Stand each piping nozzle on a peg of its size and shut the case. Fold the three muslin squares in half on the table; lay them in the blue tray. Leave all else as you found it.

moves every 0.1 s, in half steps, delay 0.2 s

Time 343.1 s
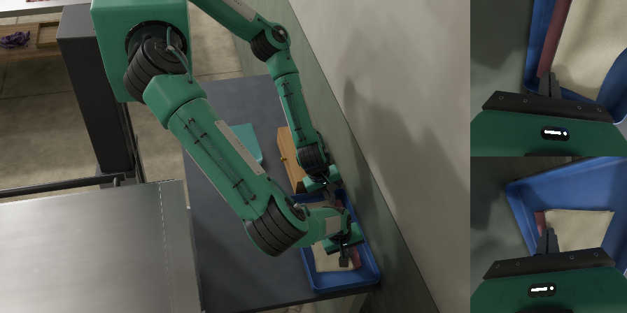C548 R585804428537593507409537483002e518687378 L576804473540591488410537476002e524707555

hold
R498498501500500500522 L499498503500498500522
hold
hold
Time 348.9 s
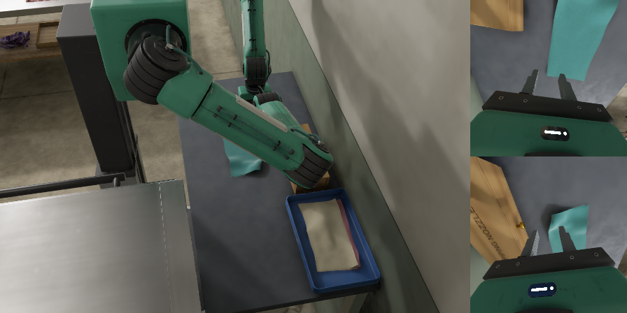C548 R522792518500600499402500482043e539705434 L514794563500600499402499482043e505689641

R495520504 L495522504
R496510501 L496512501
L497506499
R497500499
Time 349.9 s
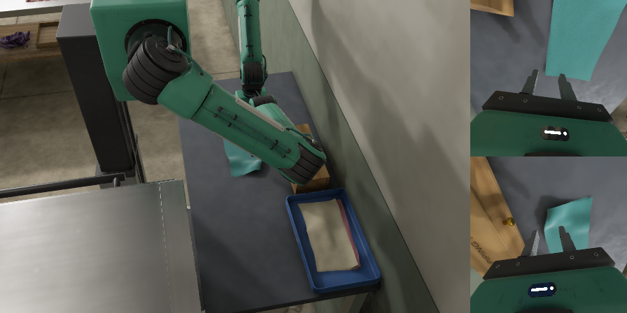C548 R521797520500600500402500482043e537708436 L513800564499600500402499482043e504692641

R499500496
hold
hold
hold
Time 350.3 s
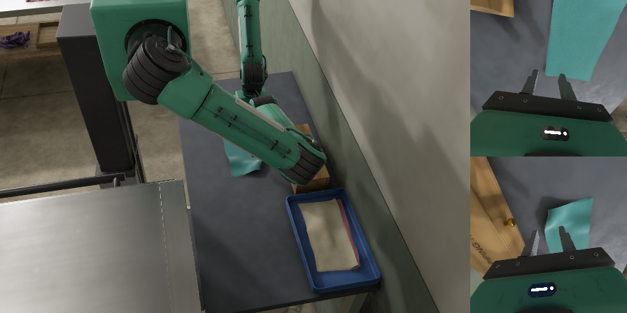C548 R521797520500600500402500482043e537708436 L513799564499600500402499482043e504692641

R499500498 L497500499
R499504498 L497504499
R499510498 L499508498
R499516498 L499510498
R499522498 L499514498501500497500
R499524498501500497500 L499518498
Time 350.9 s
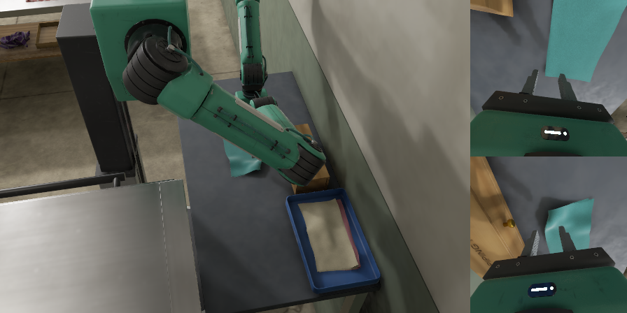C548 R521800520500600500402500482043e537709436 L513801564499600500402499482043e504693640

R499524498 L499518498
R499522498 L499518498
R501518497 L500514500499500498500e506504492
R499514498 L500510500
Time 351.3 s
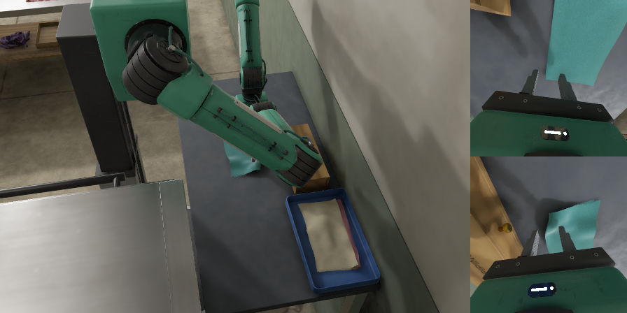C548 R522805520501600500402501482043e535711437 L513806564500600500402500482043e504696638

R499510498 L499506498
R499506498
L499500498
hold
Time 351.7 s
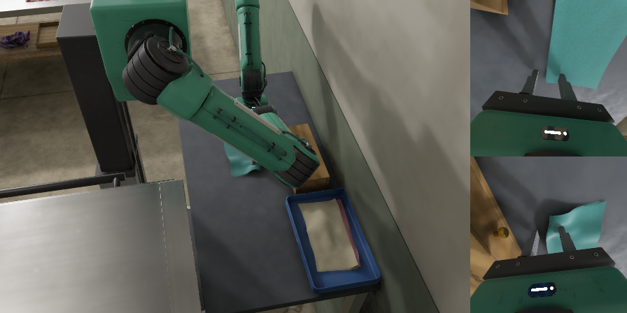C548 R522808520501600500402501482043e534712438 L513808564501600500402501482043e504696638

hold
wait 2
L497500499
hold
L497502499
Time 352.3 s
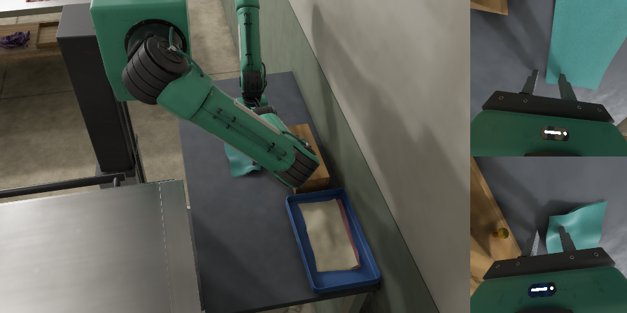C548 R522808520501600500402501482043e534712438 L513808564501600500402501482043e504696638

hold
L499502498
hold
L497500499
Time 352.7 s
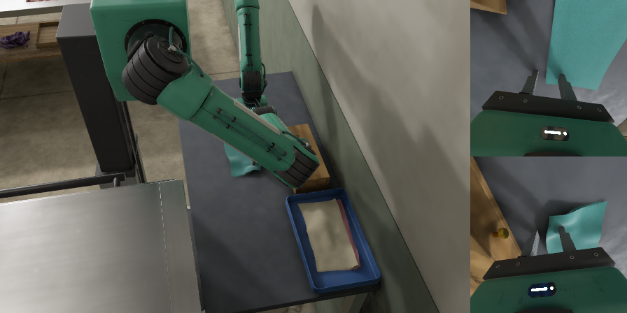C548 R522808520501600500402501482043e534712438 L513809564501600500402501482043e504697637

L497502499
hold
L495500497
L492502496
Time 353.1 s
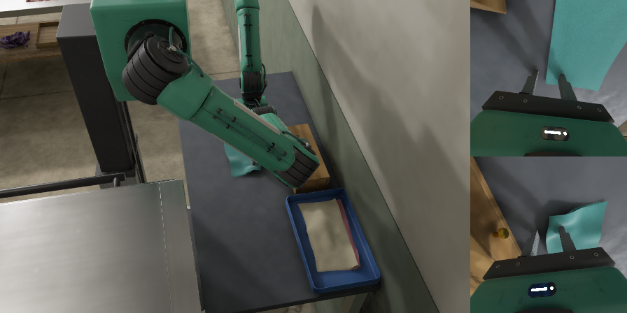C548 R522808520501600500402501482043e534712438 L513809564501600500402501482043e504697637

L489502497
L486502496
L484500497
L486502496
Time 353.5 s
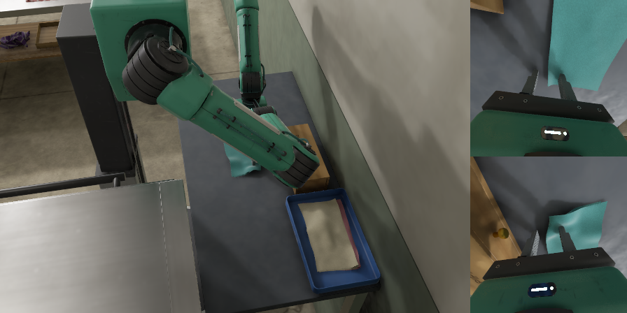C548 R522808520501600500402501482043e534712438 L512809564501600500402501482043e504698637

L489502499
hold
L496502499
hold
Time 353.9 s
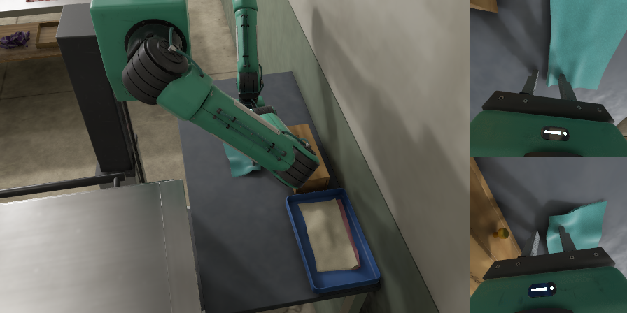C548 R522808520501600500402501482043e534712438 L510809563501600500402501481043e503698637

hold
R493500498500500500488 L495500497502500499489
R491500497500500500476 L493498498502500499477
R489500497 L493496498
R491500497 L493496498
hold
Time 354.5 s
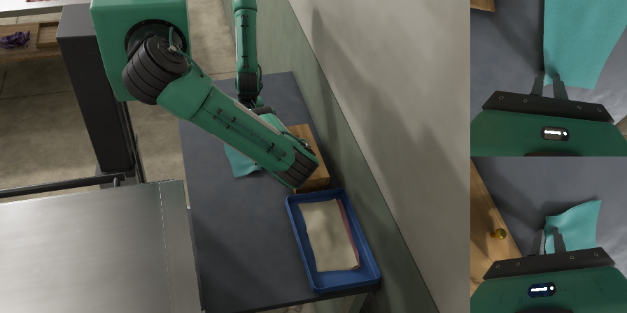C548 R521808520501600500402501482019e534713438 L510809563501600500402501481020e503698637

hold
R499498498499500498491 L499498498500500500481
R499498498499500498491
R497500499500500500495
